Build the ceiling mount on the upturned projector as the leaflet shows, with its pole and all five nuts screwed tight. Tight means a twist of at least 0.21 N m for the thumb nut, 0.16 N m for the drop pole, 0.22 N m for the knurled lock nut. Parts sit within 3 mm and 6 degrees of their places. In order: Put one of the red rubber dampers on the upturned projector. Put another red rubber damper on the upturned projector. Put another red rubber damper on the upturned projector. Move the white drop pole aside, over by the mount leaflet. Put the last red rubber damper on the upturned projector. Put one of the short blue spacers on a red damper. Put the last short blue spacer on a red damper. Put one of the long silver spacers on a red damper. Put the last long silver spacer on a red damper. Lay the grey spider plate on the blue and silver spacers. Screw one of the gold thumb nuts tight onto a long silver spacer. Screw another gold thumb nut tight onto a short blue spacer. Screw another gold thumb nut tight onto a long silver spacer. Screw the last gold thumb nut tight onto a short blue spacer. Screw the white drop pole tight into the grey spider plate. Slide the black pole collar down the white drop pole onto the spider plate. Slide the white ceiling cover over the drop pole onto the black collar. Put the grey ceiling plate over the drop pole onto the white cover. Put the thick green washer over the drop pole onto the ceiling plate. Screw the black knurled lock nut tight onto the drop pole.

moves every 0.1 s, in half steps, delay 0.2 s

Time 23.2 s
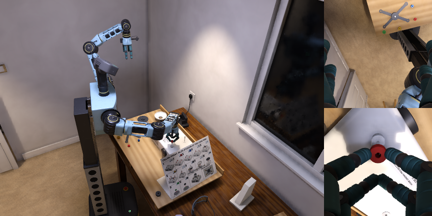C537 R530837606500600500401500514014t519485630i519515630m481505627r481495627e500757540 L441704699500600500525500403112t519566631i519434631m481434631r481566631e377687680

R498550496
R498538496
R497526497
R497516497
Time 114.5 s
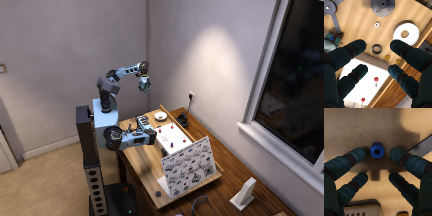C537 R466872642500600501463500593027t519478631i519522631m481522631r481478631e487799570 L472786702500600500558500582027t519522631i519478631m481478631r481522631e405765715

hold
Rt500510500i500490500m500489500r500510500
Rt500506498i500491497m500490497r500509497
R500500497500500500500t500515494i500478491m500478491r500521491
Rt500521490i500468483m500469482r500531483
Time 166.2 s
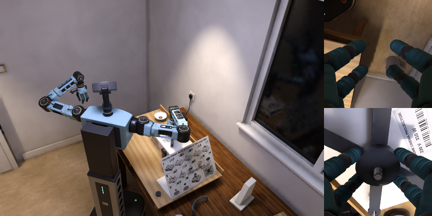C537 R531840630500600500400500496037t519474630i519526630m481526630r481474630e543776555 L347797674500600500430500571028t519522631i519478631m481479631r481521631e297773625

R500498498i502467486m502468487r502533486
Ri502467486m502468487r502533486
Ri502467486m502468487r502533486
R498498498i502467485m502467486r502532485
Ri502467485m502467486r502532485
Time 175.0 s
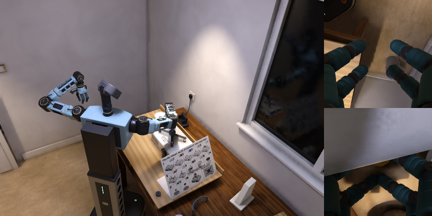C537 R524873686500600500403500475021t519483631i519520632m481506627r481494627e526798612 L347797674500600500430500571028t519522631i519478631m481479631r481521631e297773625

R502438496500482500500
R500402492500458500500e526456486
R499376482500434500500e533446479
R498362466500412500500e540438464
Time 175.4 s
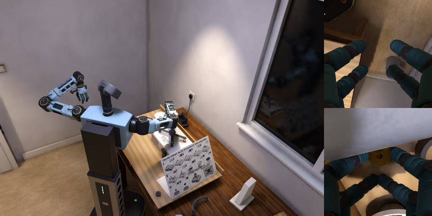C537 R524867686500600500405500470021t519483631i519520632m481506627r481494627e527796611 L347797674500600500430500571028t519522631i519478631m481479631r481521631e297773625

R497362445499396499500
R497372422497388500500
R496386401497388500500
R498402388497396500500
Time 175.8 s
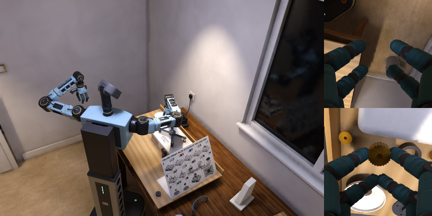C537 R524846680501600501429501429021t519483631i519520632m481506627r481494627e534787605 L347797674500600500430500571028t519522631i519478631m481479631r481521631e297773625

R498428391499412501500
R498472414496436501500
R498504443496460501500
R498516472
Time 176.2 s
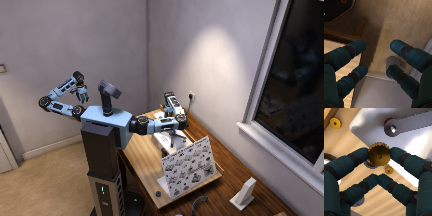C537 R524831664501600502477502403021t519483631i519520632m481506627r481494627e541781590 L347797674500600500430500571028t519522631i519478631m481479631r481521631e297773625

hold
hold
hold
hold
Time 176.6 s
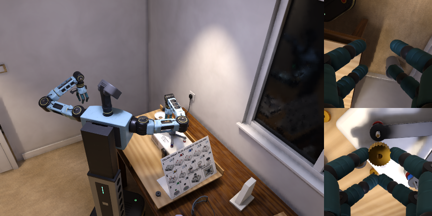C537 R523833659501600500490500401021t519483631i519520632m481506627r481494627e543781585 L347797674500600500430500571028t519522631i519478631m481479631r481521631e297773625

R502498496
R506500497
R510504499
R513506499
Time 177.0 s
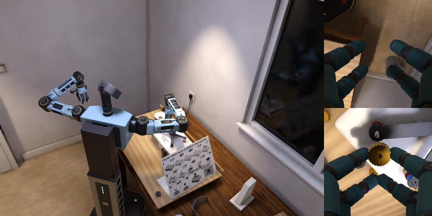C537 R523833659500600500490500401021t519483631i519520632m481506627r481494627e543781585 L347797674500600500430500571028t519522631i519478631m481479631r481521631e297773625

R514506497
R513504496
R511504497
R511504497
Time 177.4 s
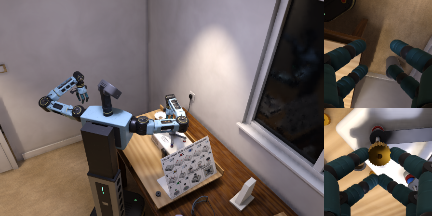C537 R526834659500600500490500401021t519483631i519520632m481506627r481494627e543781584 L347797674500600500430500571028t519522631i519478631m481479631r481521631e297773625

R510506499
R509508497
R504510499
R501512499
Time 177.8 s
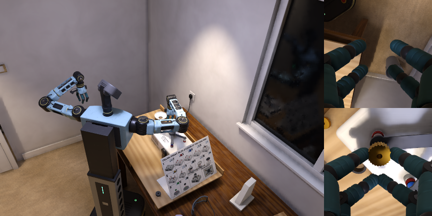C537 R527835659500600500490500401021t519483631i519520632m481506627r481494627e543781584 L347797674500600500430500571028t519522631i519478631m481479631r481521631e297773625

R500514497
R500514497
R500512497
R500512497
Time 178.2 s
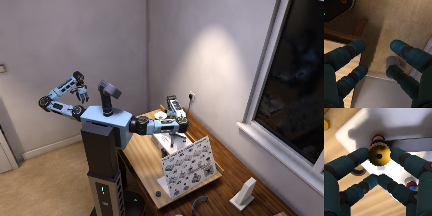C537 R528837659500600500490500401021t519483631i519520632m481506627r481494627e543782584 L347797674500600500430500571028t519522631i519478631m481479631r481521631e297773625

R500512497i500473488
hold
hold
R501500499
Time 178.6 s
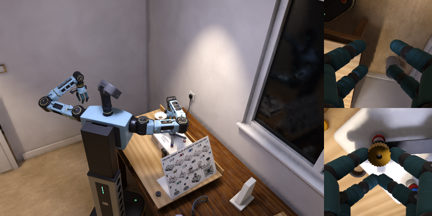C537 R528839659501600500490500401021t519483631i519520631m481506627r481494627e543782584 L347797674500600500430500571028t519522631i519478631m481479631r481521631e297773625

hold
hold
R502500496
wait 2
R503500503501546501500
R507500510501594501500
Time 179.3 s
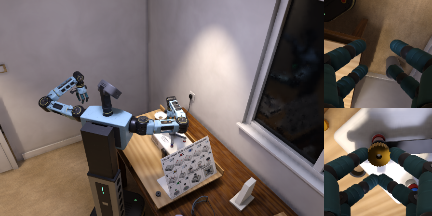C537 R528838659501600500490500401021t519483631i519520631m481506627r481494627e543782584 L347797674500600500430500571028t519522631i519478631m481479631r481521631e297773625

R511500514500634500500
R515502513500648500500
R518500510500652500500
R523500506501652501500e498500507
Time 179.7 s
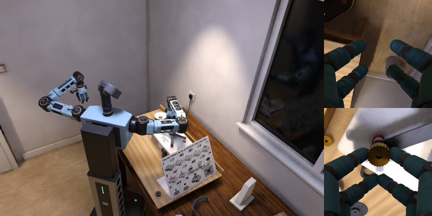C537 R528838660500600500452500412021t518483631i519520631m481506627r481494627e542783585 L347797674500600500430500571028t519522631i519478631m481479631r481521631e297773625

R523502500500652500500e500496503
R524502496500654500500
R523500492500654500500
R521500488500654500500
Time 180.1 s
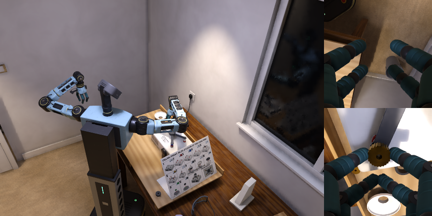C537 R531838662500600500402500478021t518483631i519520631m481506627r481494627e542783586 L347797674500600500430500571028t519522631i519478631m481479631r481521631e297773625

R519500482500654500500
R516502479500654500500
R512502478500652500500
R506500475500652500500e505494479
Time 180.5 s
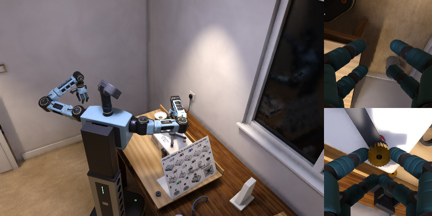C537 R535838661500600500420500560021t518483631i519520631m481506627r481494627e542783585 L347797674500600500430500571028t519522631i519478631m481479631r481521631e297773625

R502500473500652500500
R498500474500654500500
R492500474500654500500
R489500477500652500500
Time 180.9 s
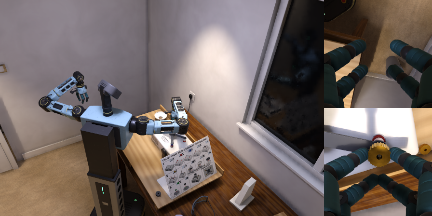C537 R536839658500600500493500600021t518483631i519520631m481506627r481494627e543783581 L347797674500600500430500571028t519522631i519478631m481479631r481521631e297773625

R485502481500652500500
R482500484499652501500
R479500490499654501500e502494496
R477500494499654501500e500496503
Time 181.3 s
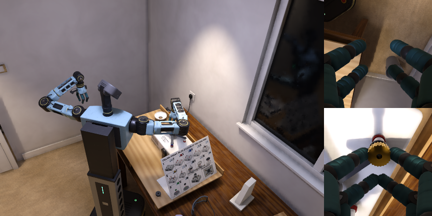C537 R535839655500600500571500571021t519483631i519520631m481506627r481494627e544783578 L347797674500600500430500571028t519522631i519478631m481479631r481521631e297773625

R477500500500654500500
R479502504500654500500
R480502508500654500500
R484500510500646500500
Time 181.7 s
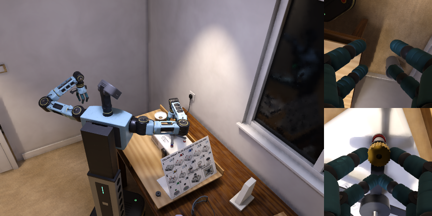C537 R531839654500600500600500492021t519483631i519520631m481506627r481494627e544782578 L347797674500600500430500571028t519522631i519478631m481479631r481521631e297773625

R490500510500606500500
R496500504
hold
hold
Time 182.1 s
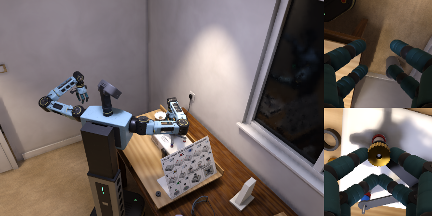C537 R528839656500600500564500423021t518483631i519520631m481506627r481494627e543784580 L347797674500600500430500571028t519522631i519478631m481479631r481521631e297773625

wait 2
Rt500508497i500486495m500495497r500505497
R502502496501490501500t500499500i500499500m500499500r500499500
R504500490501452501500t500498500i500502500m500502500r500498500
R510500487500410500500t500497500i500504500m500504500r500496500
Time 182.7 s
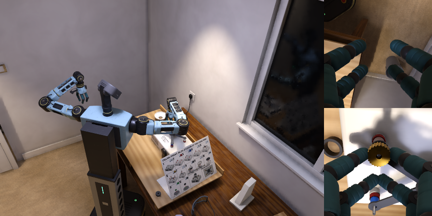C537 R528839656500600500557500418021t518483631i519520631m481506627r481494627e543784581 L347797674500600500430500571028t519522631i519478631m481479631r481521631e297773625

R516500485500378500500t500492500i500510500m500513502r500488502
R519498485500364500500t500491500m500515503r500485503e503490486
R520498489500358500500t500495500i500503500m500514503r500486503e502490493
R521498493500356500500i500499500m500509502r500491502
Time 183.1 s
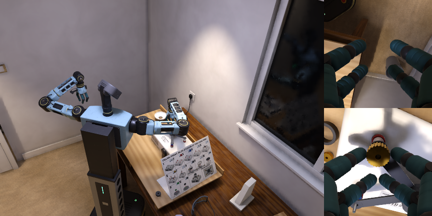C537 R529839654500600500584500445031t519478632i519525632m481511628r481489628e543784579 L347797674500600500430500571028t519522631i519478631m481479631r481521631e297773625

R523498500500354500500t500501499m500506501r500495501
R523498503500354500500
R520498509500354500500r500498500
R518500513500354500500
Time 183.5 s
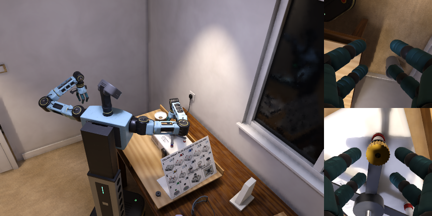C537 R533839653500600500598500522039t519473631i519528632m481524631r481476631e544782578 L347797674500600500430500571028t519522631i519478631m481479631r481521631e297773625

R515500516500356500500
R510500519503356500500e498496518
R505498520503356500500
R501498521501354499500
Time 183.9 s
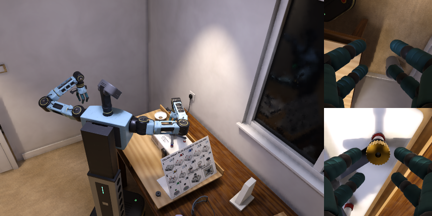C537 R536839656500600500551501586038t519473631i519527632m481526631r481474631e543783579 L347797674500600500430500571028t519522631i519478631m481479631r481521631e297773625

R495498521500354500500
R491500520500354500500
R486500517500354500500
R483500514501354499500
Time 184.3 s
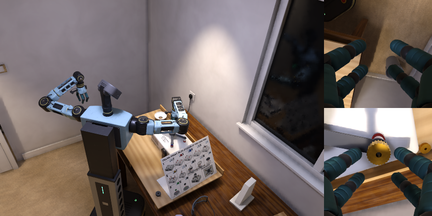C537 R537839659500600500472500596038t519473631i519527632m481526631r481474631e543783583 L347797674500600500430500571028t519522631i519478631m481479631r481521631e297773625

R480498511501356499500
R476498507501356499500e497498514
R476498501500356500500e498494510
R476498498500354500500
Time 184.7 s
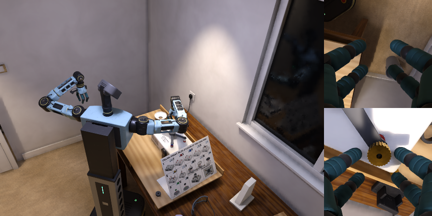C537 R534839662500600500411500545038t519473631i519527632m481526631r481474631e542784586 L347797674500600500430500571028t519522631i519478631m481479631r481521631e297773625

R479500492500354500500
R478498488501354501500
R481498483501356501500
R483498480500356500500
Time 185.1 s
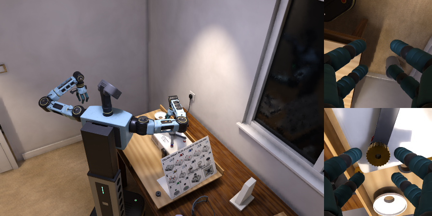C537 R530839662500600500406500466038t519473631i519527632m481526631r481474631e542783587 L347797674500600500430500571028t519522631i519478631m481479631r481521631e297773625

R489500477501356499500
R492500477500362500500
R498500483500400500500e503494489
R499500490500444500500e502492496
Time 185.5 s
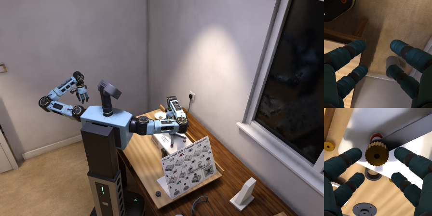C537 R528839660500600500460500408038t519473631i519527632m481526631r481474631e543783584 L347797674500600500430500571028t519522631i519478631m481479631r481521631e297773625

hold
R500498497
hold
hold
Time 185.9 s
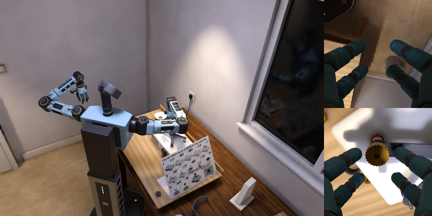C537 R527839658500600500502500400038t519473631i519527632m481526631r481474631e543782583 L347797674500600500430500571028t519522631i519478631m481479631r481521631e297773625

Rt500511500i500487499m500489500r500511500
R497500497500502500500
Rt500511500i500488499m500489500r500511500
R497500500500510500500t500501499i500496498m500497499r500503499
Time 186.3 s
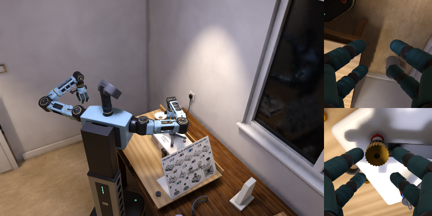C537 R527839658500600500503500400027t519478631i519522631m481521631r481478631e543782583 L347797674500600500430500571028t519522631i519478631m481479631r481521631e297773625

R498500504500546500500t500508496i500486494m500490495r500511495
R503500511500588500500t500515493i500476488m500481490r500519490
R505498517500620500500t500516493i500475488m500481490r500519490
R510498519500636500500t500519493i500473488m500485493r500514493
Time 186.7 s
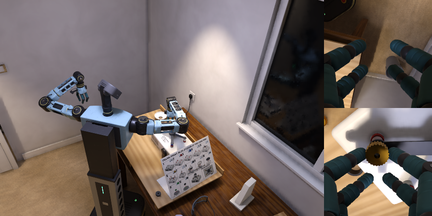C537 R527839658500600500490500401022t519480630i519518631m481511628r481489628e543782583 L347797674500600500430500571028t519522631i519478631m481479631r481521631e297773625

R512498516500642500500m500488494
R515498513500644500500e497500514
R520498509500646500500e498498507
R521498505500646500500e498500507
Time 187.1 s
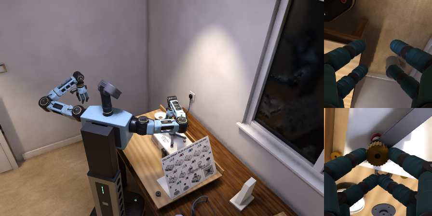C537 R529839662500600500425500434021t518481630i519518631m481505626r481494626e542783586 L347797674500600500430500571028t519522631i519478631m481479631r481521631e297773625

R523498500500646500500
R523498495500646500500
R521498491499646499500
R520498486499646499500
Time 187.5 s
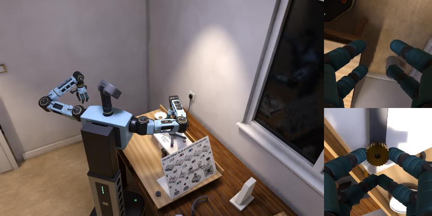C537 R532839663499600500400499510021t518481630i519518631m481505626r481494626e542783587 L347797674500600500430500571028t519522631i519478631m481479631r481521631e297773625

R517498481499646499500e505492485
R515500478500646500500
R510500476500644500500
R506500475500644500500
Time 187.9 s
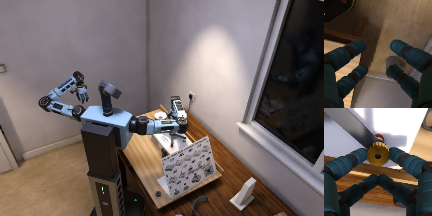C537 R536839661500600500439500579021t518482630i519519631m481505626r481494626e542784585 L347797674500600500430500571028t519522631i519478631m481479631r481521631e297773625

R501498475500644500500
R496500473500646500500
R491500476499646501500
R486500477499646501500
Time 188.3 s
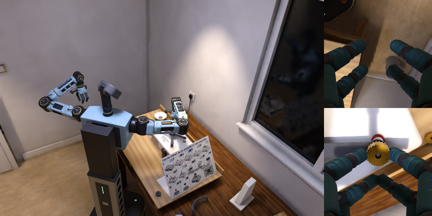C537 R536839657500600500516500599021t518482630i519519631m481505626r481494626e543783581 L347797674500600500430500571028t519522631i519478631m481479631r481521631e297774625

R483500480499646501500t500517494i500472486
R481498483500646500500e502494490
R478498488500646500500
R476498492499646501500
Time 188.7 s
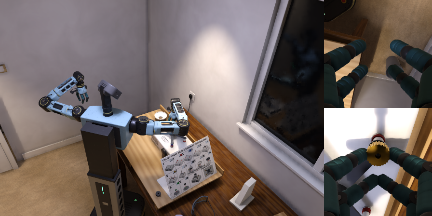C537 R534839654500600500583500556021t518482630i519519631m481505626r481494626e544783578 L347797674500600500430500571028t519522631i519478631m481479631r481521631e297774625

R476500498499646501500
R477500502499646501500
R479500507500644500500
R481500510500638500500
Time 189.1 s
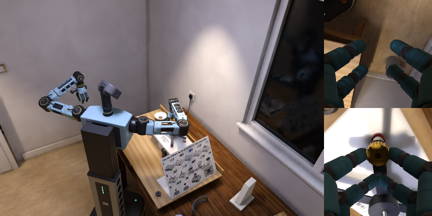C537 R531839654500600500597500478021t518481630i519519631m481505626r481494626e544783578 L347797674500600500430500571028t519522631i519478631m481479631r481521631e297773625

R487500507500600500500
hold
R497500500500522500500
hold
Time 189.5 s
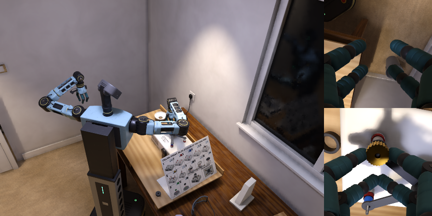C537 R528839655500600500561500420021t518481630i519518631m481505626r481494626e543784580 L347797674500600500430500571028t519522631i519478631m481479631r481521631e297773625

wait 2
Rt500509497i500485495m500494497r500506497
R500498494500490500500t500499500i500499500m500499500r500499500
R503498492500454500500t500498500i500502500m500502500r500498500e502492496
R509500486500412500500t500496500i500504500m500504500r500496500e503488489
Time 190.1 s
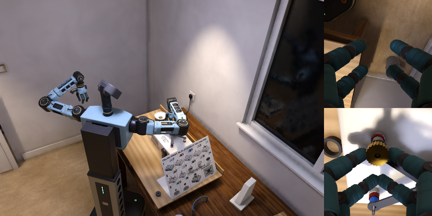C537 R528839655500600500556500417021t518481631i519518631m481505626r481494626e543784580 L347797674500600500430500571028t519522631i519478631m481479631r481521631e297773625

R514498486500378500500t500493500i500508500m500512502r500489502
R521498488500362500500t500493500m500515503r500486503
R523498492500356500500t500497500i500504499m500514503r500487503
R524500496500356500500m500510502r500490502
